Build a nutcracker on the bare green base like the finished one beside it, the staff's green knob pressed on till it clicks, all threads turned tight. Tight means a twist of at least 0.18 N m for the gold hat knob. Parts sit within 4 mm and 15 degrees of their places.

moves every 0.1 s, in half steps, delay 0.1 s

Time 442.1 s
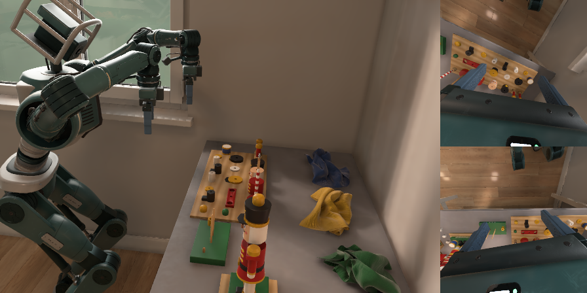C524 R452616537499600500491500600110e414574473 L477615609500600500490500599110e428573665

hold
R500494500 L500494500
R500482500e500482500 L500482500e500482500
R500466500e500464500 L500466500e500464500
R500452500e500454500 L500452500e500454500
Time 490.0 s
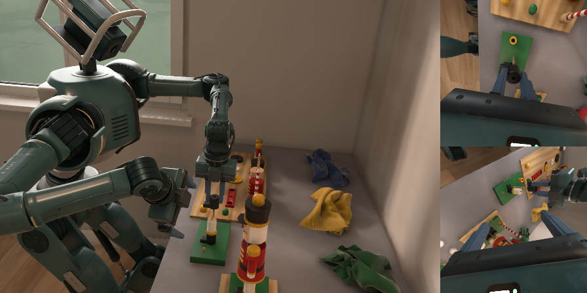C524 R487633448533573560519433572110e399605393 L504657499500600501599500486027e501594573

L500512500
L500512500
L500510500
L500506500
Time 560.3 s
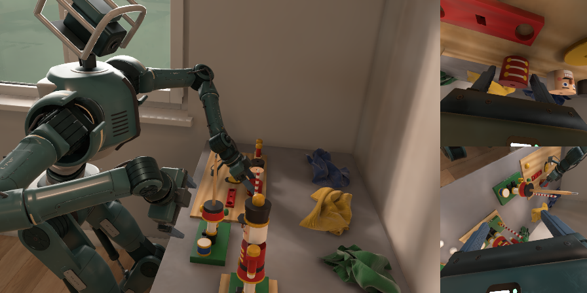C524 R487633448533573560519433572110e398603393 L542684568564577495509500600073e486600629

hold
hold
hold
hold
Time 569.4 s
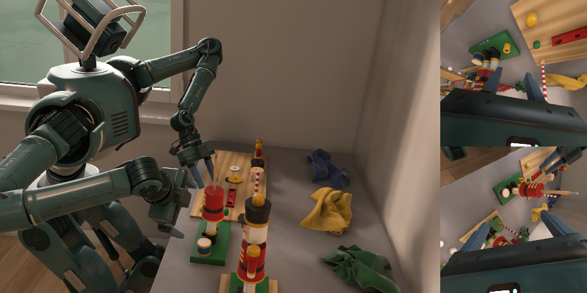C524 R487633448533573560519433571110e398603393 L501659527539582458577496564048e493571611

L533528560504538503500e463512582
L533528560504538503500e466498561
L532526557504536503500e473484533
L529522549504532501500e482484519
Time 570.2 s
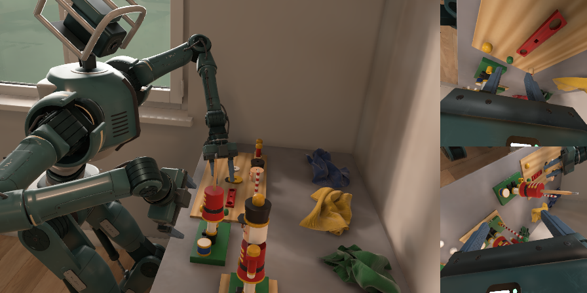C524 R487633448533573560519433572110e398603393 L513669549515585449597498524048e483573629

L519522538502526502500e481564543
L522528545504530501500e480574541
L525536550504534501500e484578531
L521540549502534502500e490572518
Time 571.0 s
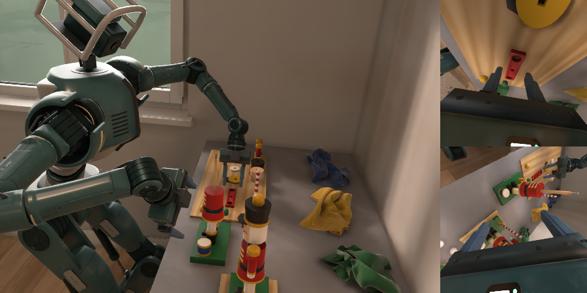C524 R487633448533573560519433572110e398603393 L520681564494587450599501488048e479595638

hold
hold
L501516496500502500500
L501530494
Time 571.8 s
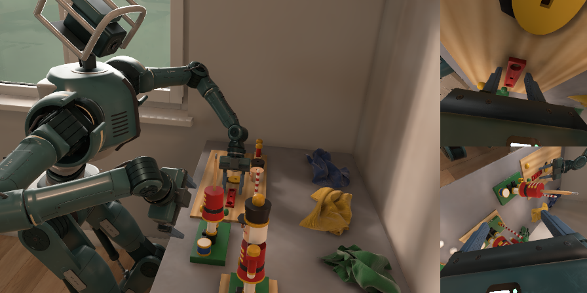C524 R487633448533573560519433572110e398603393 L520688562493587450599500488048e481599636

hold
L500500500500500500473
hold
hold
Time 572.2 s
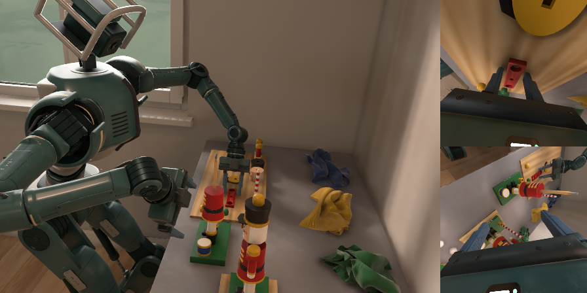C524 R487633448533573560519433572110e398603393 L519688562493587450599500488034e481599636

hold
hold
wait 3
L499474496
L498446489
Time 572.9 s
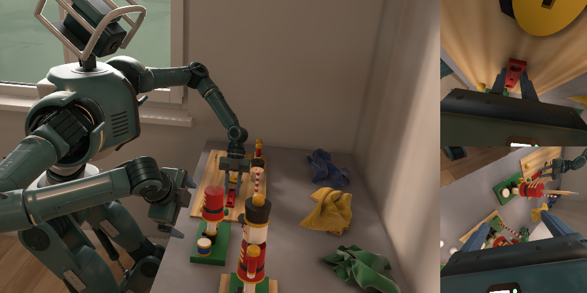C524 R487633448533573560519433572110e398603393 L519688562493587450599500488029e481599636

Re500498500 L496420477e497456504
L490408466
L488404459
L488404455
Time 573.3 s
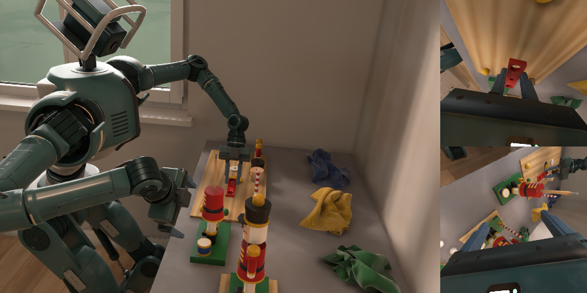C524 R487633448533573560519433572110e398603393 L519673557494587450599500488029e480591637

L489404453e504454489
L487404453e505450485
L485406452e506452481
L487406451500500500500e506452479
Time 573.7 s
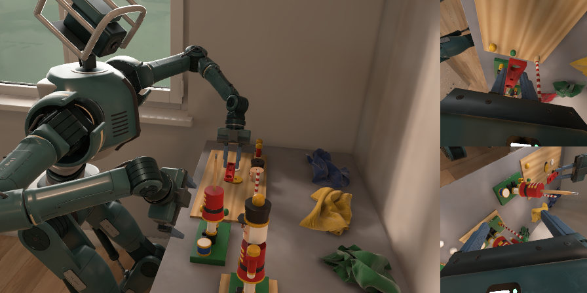C524 R487633448533573560519433572110e398603393 L516650546494587450599500488029e481579634

L487406451
L488406449
L486408446
L485410444e508452461
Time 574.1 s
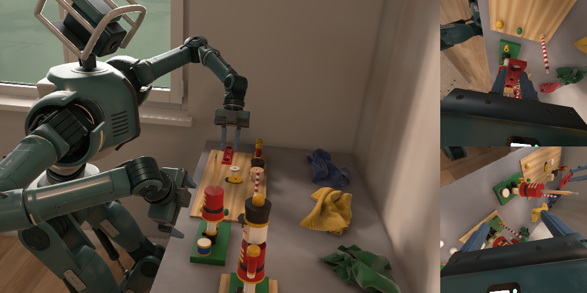C524 R487633448533573560519433572110e398603393 L513633537494587451599500488029e482572630

L484416438e509448453
L483420431500500500500e510452447
L480432425e514458440
L477448418e513462433
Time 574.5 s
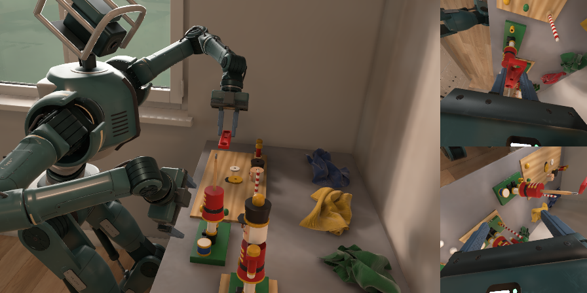C524 R487633448533573560519433572110e398603393 L510612522494587451599500488029e485560616

L478474414e516470430
L478498416e518482430
L483518433e515492442
L487526451
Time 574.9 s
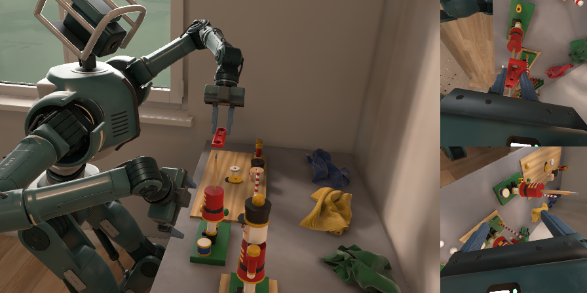C524 R487633448533573560519433572110e398603393 L506608506494587451599500488029e487555605

L493520474
hold
hold
hold
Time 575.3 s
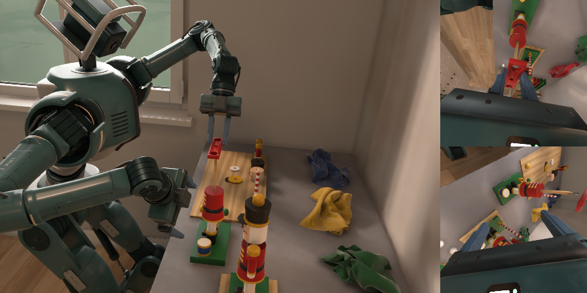C524 R487633448533573560519433572110e398603393 L504612499494587451599500488029e489555599

hold
L502506500500500502500
L502514500
L502518500498498502500
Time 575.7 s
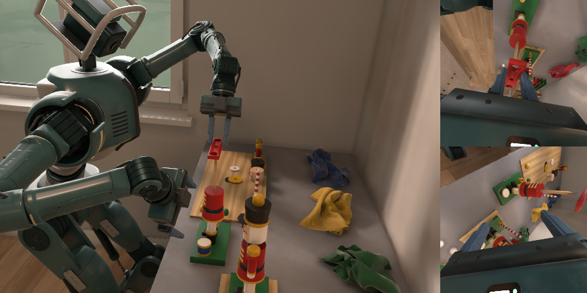C524 R487633448533573560519433572110e398603393 L504613500493587451599501488029e490556599

L500520500
L500520500500500500500
L500520500
L500524500
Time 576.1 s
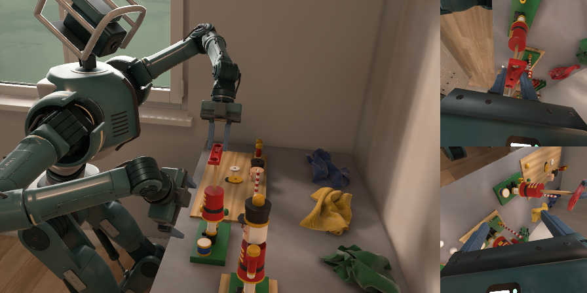C524 R487633448533573560519433572110e398603393 L504617500493586450599501488029e491558599

L500532500
L500550500e509514494
L500570500e512518490
L500584500e514526489
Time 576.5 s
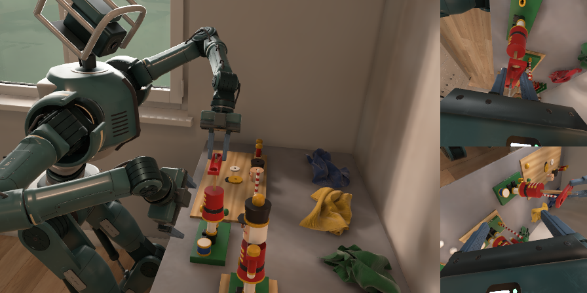C524 R487633448533573560519433572110e398603393 L504628500493586450599501488029e493561598

L502584500e515528487
L500570500
L500548500
L500524500
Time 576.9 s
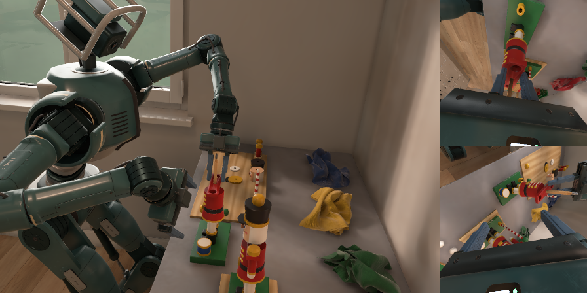C524 R487633448533573560519433572110e398603393 L504642500493586450599501488029e495566596

hold
hold
L500500500500500500512
hold
hold
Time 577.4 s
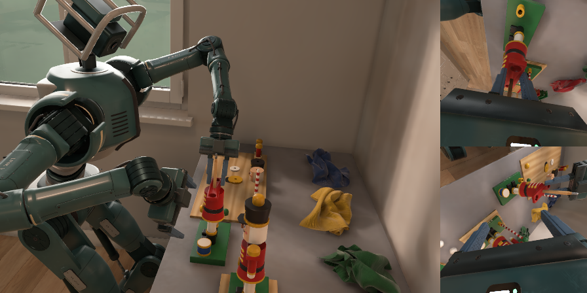C524 R487633448533573560519433572110e398603393 L504644500493586450599501488034e496567596

hold
hold
hold
L503494527
L507490556498500500500
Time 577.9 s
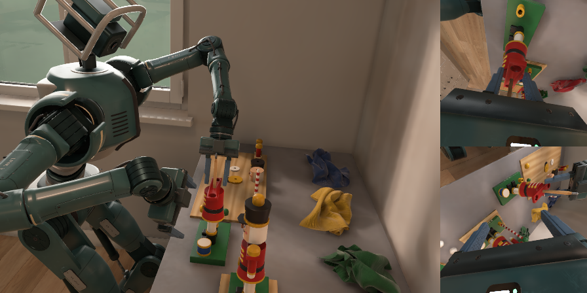C524 R487633448533573560519433572110e398603393 L504644500493586450599501488041e496567596

L510486584496500501500e477506587
L511488598496500501500e468512600
L514494605e462520603
L516502605496500499517e456530599
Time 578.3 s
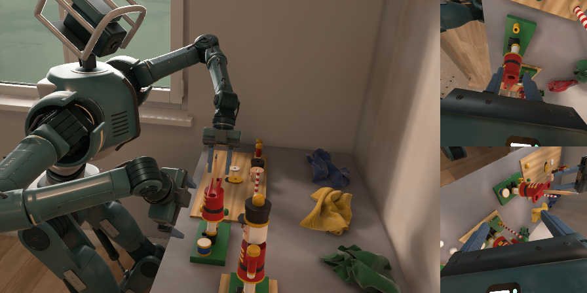C524 R487633448533573560519433571110e398603393 L506641516493585448599501489041e491569612

L518508605e451534592
L516514605498502502500e447536585
L518520603496502501500e444540577
L519524602496500501500e444538566
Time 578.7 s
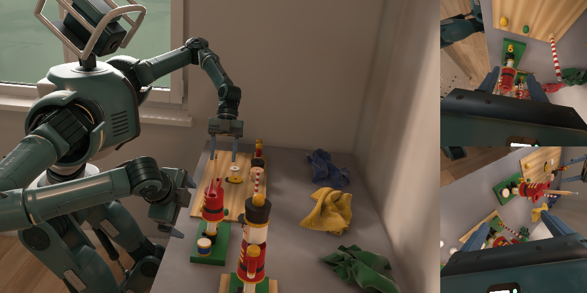C524 R487633448533573560519433571110e398603393 L510643541493583445599501488058e478578637

L519528602e446536557
L519534600498500502500e450536547
L522538598496500499500e454532538
L522542596496500499500
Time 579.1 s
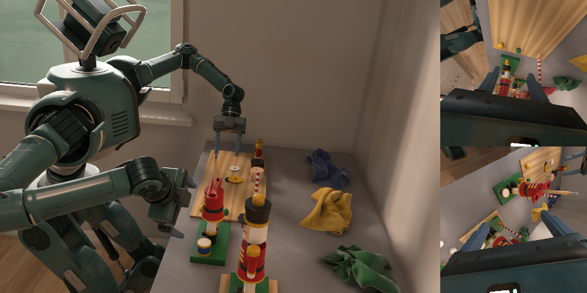C524 R487633448533573560519433571110e398603393 L514649562492582443599501488058e466585647

L520544596
L520546594498502502500
L520548594496502501500
L521550592496500501500
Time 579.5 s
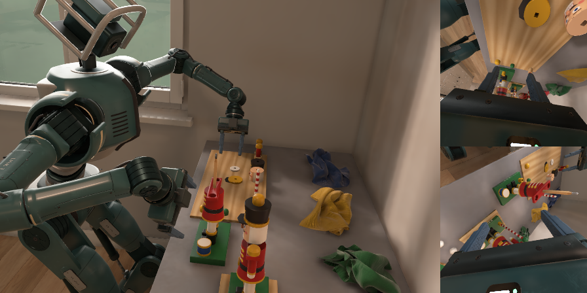C524 R487633448533573560519433572110e398603393 L517657580492580441599501488058e461590651

L521552592496500499500e496514501
L521552590496500499500
L520556587
L517560581498500500500
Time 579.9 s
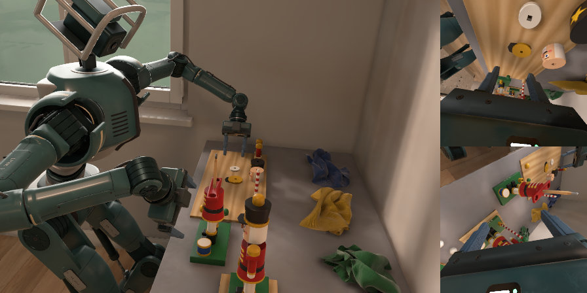C524 R487633448533573560519433572110e398603393 L521668600491578438599501487058e460594652

L514556562498500500500
L510546541498500500500
L504526519
hold
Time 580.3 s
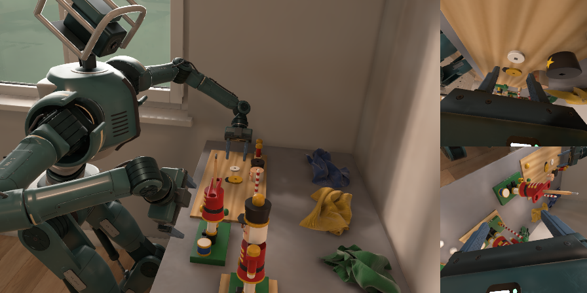C524 R487633448533573560519433572110e398603393 L524681614491577436599501487058e465600649

hold
hold
hold
L499516496
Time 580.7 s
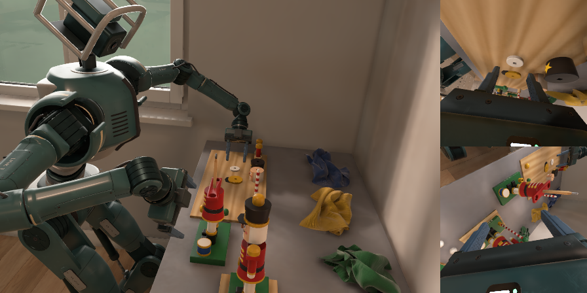C524 R487633448533573560519433572110e398603393 L524681614491577437599501487058e465600649

L498532491e501522496
L498536489
L498530491
L500516492
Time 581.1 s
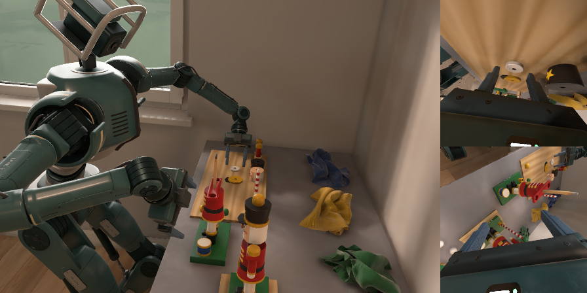C524 R487633448533573560519433572110e398603393 L524687613491577437599501487058e466604648

hold
hold
L500500500498498500473
hold
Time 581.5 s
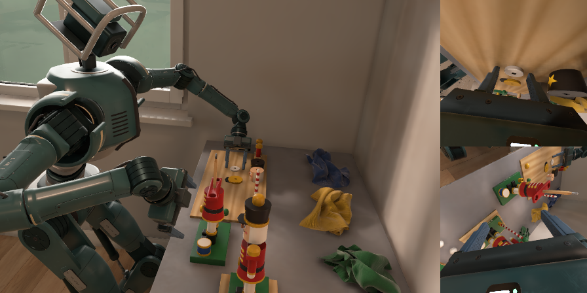C524 R487633448533573560519433572110e398603393 L524688612491577437599501487058e466604647

L500500502500500500500
hold
hold
hold
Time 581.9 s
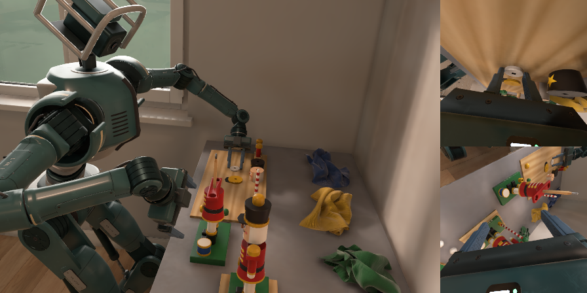C524 R487633448533573560519433572110e398603393 L524688612492577436599500488039e466605648

L500500498500500500491
hold
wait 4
L500476492
L496452479
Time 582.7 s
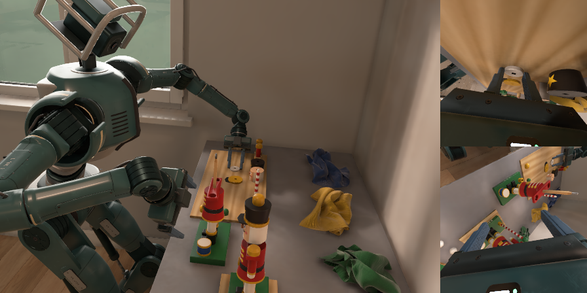C524 R487633448533573560519433572110e398603393 L524688612492577436599501488038e465604648

L492434456
L488428436
L486428426
L487430422
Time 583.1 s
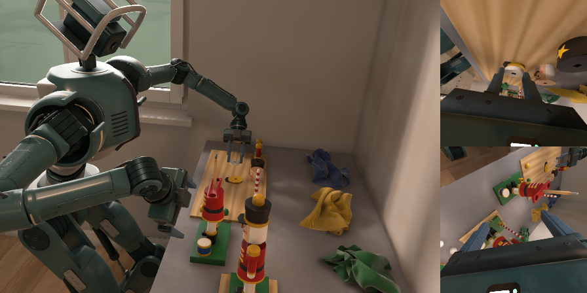C524 R487633448533573560519433572110e398603393 L522674601492577437599500488038e460598651

L485432420e497478504
L485434420e502478500
L483436419e505480497
L484436417e512482492
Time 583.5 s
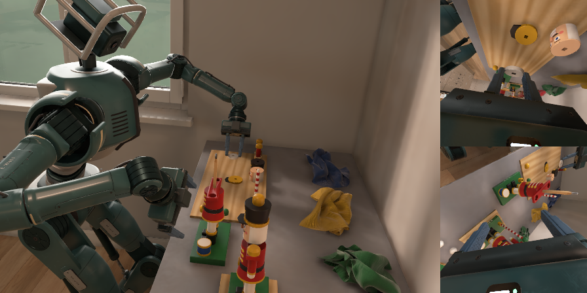C524 R487633448533573560519433572110e398603393 L520661587492577437599500488038e460595652

L486436416e518480489
L486438416e525480485
L484438415e531476480
L484438417
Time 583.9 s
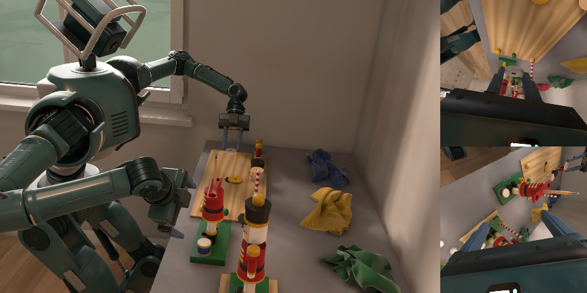C524 R487633448533573560519433572110e398603393 L516646566492577436599500488038e465589649

L484438415
L486438416
L484440415
L484442413e541458457
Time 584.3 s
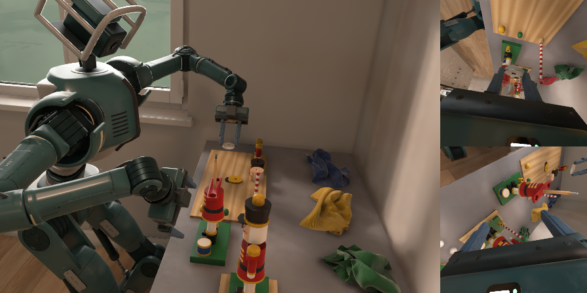C524 R487633448533573560519433572110e398603393 L513634551492577436599500488038e471585644

L485444411
L484444413
L483446411
L483448409e537456434
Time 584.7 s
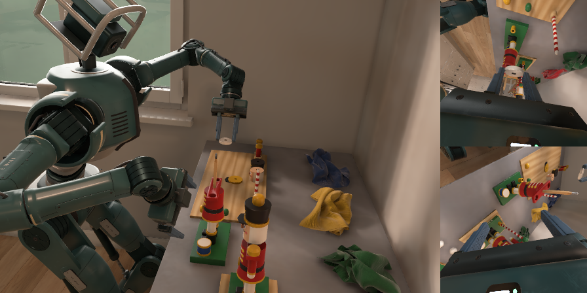C524 R487633448533573560519433572110e398603393 L510621530492577436599500488038e482574630

L484454407e535454427
L484458405e529454424
L482468405
L482480407
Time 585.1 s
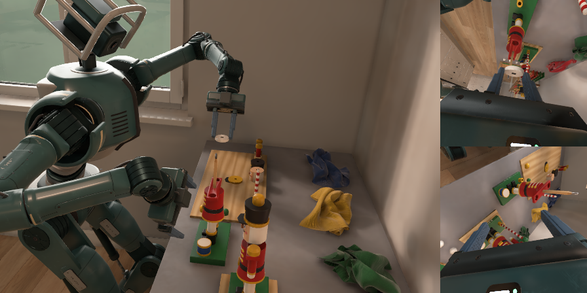C524 R487633448533573560519433572110e398603393 L506611510492577436599500488038e489565614

L486498424
L490510445
L495512473
hold
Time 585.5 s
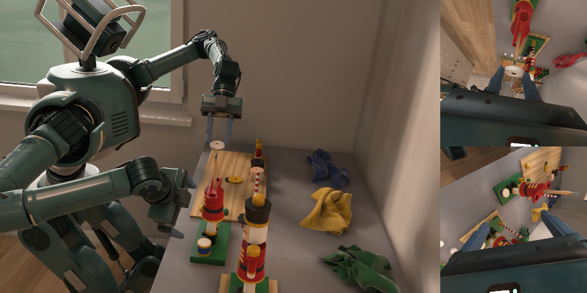C524 R487633448533573560519433572110e398603393 L504611496492577436599500488038e492563604

L500500500
Le498496500
hold
hold
